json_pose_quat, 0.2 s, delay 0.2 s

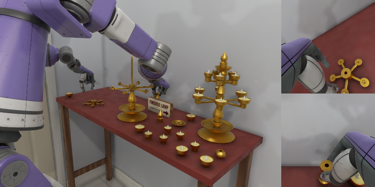R 676 -115 67, 28 34 -90, 80 -59 2, 6, tips 15 31 124, 16 61 126, 7 44 63, -10 42 56. L 500 225 93, 2 0 -100, -99 12 -2, 26, tips 15 -18 125, 15 -75 126, 6 -43 74, -10 -40 66. Base. Camera -406 -649 431, 82 49 -29, 51 -86 1
{"right": {"position": [0.676, -0.115, 0.067], "rotation": [0.090, -0.869, -0.441, -0.204], "gripper": 0.006, "thumb": [0.015, 0.031, 0.124], "index": [0.016, 0.061, 0.126], "middle": [0.007, 0.044, 0.063], "ring": [-0.010, 0.042, 0.056]}, "left": {"position": [0.500, 0.225, 0.093], "rotation": [0.007, -0.663, 0.748, -0.008], "gripper": 0.026, "thumb": [0.015, -0.018, 0.125], "index": [0.015, -0.075, 0.126], "middle": [0.006, -0.043, 0.074], "ring": [-0.010, -0.040, 0.066]}, "base": [0.000, 0.000, 0.000]}

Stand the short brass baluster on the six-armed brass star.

{"right": {"position": [0.651, -0.112, 0.114], "rotation": [0.103, -0.837, -0.498, -0.202], "gripper": 0.000, "thumb": [0.019, 0.045, 0.120], "index": [0.018, 0.045, 0.121], "middle": [0.007, 0.045, 0.063], "ring": [-0.010, 0.043, 0.056]}, "left": {"gripper": 0.027, "index": [0.015, -0.076, 0.126], "middle": [0.006, -0.043, 0.075]}}
